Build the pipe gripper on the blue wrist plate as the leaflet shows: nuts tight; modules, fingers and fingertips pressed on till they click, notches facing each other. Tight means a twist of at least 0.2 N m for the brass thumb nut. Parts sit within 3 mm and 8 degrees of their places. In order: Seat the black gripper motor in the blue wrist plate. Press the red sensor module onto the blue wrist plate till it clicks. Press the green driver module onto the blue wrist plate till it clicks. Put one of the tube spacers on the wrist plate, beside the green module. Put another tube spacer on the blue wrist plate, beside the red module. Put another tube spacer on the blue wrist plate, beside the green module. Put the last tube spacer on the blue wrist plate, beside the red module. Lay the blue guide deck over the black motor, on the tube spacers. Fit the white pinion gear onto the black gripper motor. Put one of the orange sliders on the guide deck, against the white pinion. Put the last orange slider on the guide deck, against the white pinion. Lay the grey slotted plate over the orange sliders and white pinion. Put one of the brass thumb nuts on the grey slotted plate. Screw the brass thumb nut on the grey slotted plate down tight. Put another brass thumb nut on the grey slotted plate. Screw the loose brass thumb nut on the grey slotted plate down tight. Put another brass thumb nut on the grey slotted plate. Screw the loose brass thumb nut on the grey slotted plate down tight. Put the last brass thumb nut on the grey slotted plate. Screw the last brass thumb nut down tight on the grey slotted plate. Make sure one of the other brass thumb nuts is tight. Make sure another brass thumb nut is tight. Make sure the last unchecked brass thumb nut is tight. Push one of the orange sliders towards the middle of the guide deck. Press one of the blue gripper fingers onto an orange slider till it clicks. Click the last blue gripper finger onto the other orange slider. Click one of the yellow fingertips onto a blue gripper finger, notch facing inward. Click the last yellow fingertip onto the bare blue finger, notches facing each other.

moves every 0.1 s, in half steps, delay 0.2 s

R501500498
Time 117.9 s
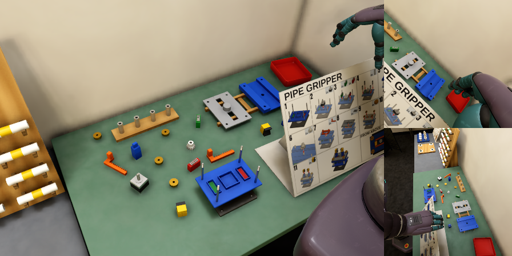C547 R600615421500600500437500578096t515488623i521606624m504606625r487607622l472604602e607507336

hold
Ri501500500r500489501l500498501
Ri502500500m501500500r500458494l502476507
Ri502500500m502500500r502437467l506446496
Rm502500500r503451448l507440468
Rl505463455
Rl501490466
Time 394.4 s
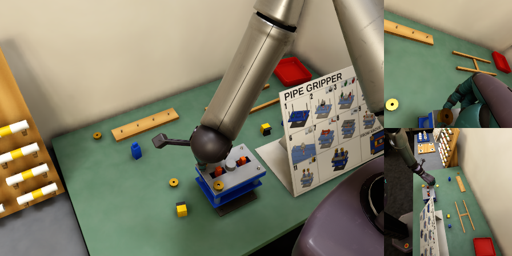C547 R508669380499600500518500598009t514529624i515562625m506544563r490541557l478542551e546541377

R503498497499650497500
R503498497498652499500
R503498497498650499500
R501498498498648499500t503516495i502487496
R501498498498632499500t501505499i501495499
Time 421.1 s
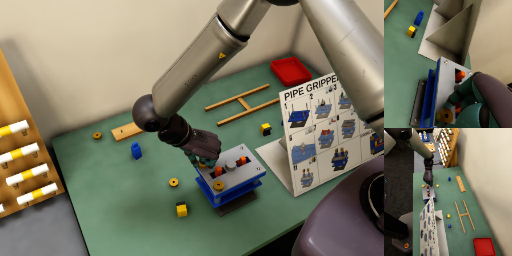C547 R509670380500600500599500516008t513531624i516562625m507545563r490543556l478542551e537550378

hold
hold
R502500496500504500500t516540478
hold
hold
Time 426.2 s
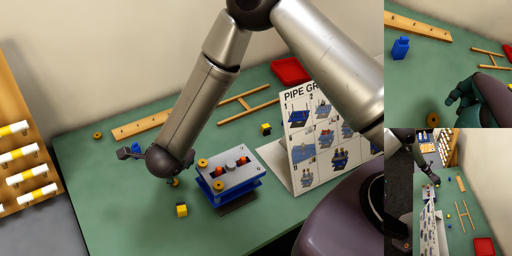C547 R489687384500600499519501598023t515520624i515573626m506543574r490541566l478539559e528559374

hold
R502512501
R502526501t501501500i500499500
R502538501t500505500i500494499m500500499
R503540499503500499500t500500501i500499500m500501500
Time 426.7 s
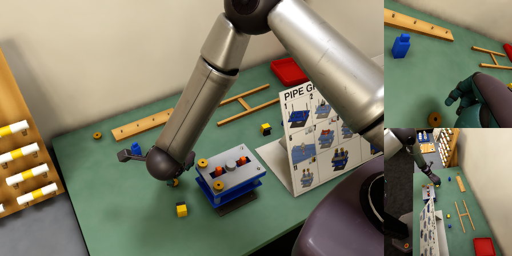C547 R489689384500600500519500598023t515520624i515573626m506543574r490541566l478539559e527561374

R503536499t500504499i500496499
R503528499t500499500i500501500m500500501
hold
hold
hold
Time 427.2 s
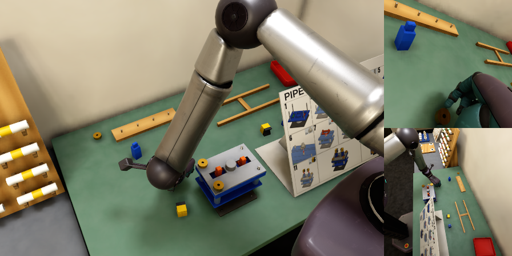C547 R489697384500600501519499598018t515523624i516570625m506543574r490541566l478539559e524567374

Rt500505500i499496500
hold
Rt500505500i500496500
Rt500504500i500495500
Rt500504500
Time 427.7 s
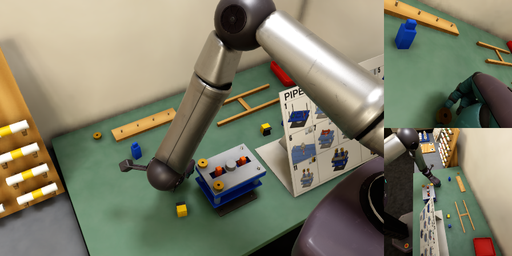C547 R489697384500600501519499598014t515526624i515568625m506543574r490541566l478539559e524568374

Rt500499500i500498500
Rt500503499i501496499m500500499
Rt500508498i501492498m500500497r500500498l501500498
Rt501511497i501491497r500500497
Ri501491498m500500497l501501497
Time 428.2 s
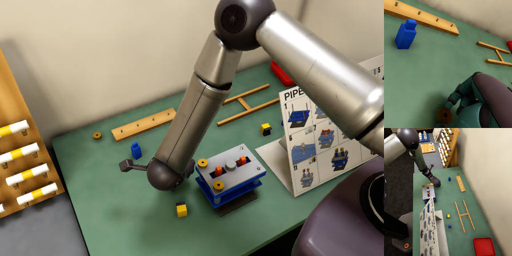C547 R489697384500600501519499598011t515528624i515565625m506543574r490541565l478539559e524568374

Rm500500497r500500497
Ri501491498m500500497l500500498
Rm500500497r499500497l500500498
hold
Rm500500497r500500497l500501498
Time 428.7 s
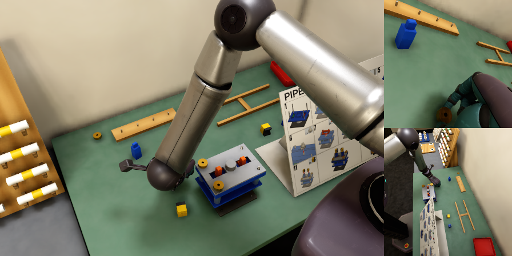C547 R489697384500600501519499598009t515530624i515564625m506543569r491541561l479540555e524568374

R504496502
R504478502499496502500m500500497r500501498l500501498
R507454508499490502500
R522426525500474500500
R540408548500458500500m500501499r500501499l500501499
R561408575500448500500
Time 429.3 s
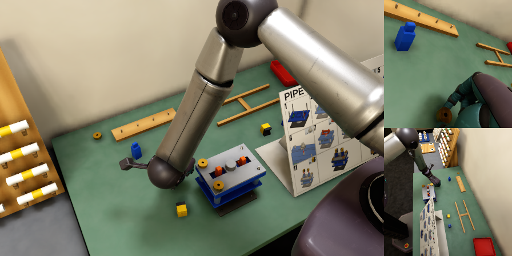C547 R489695384500600501517499599009t515530624i515564625m507543564r490541557l478541552e525565374

R577418592500442500500e613402531
R595428591500440500500m500501499r500501499
R611432574500438500500
R624434540498438499500
R632434504498438499500
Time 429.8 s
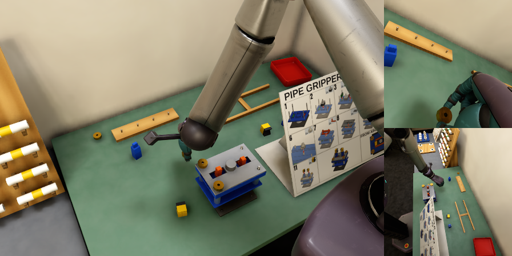C547 R500678398500600501484499599010t515530624i515564625m507545563r490542556l478542551e542546379

R634438470498438499500e665432504
R628442450500440500500e668444496
R607460447499450502500e647464496
R581478455499460502500e614482496
R548492471e571496499
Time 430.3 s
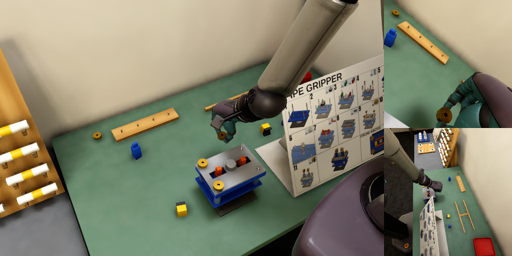C547 R525666400500600500445500584010t515530624i515564625m507545562r490543556l478542551e572531381

hold
hold
R503498497500498500500
R503498499
hold
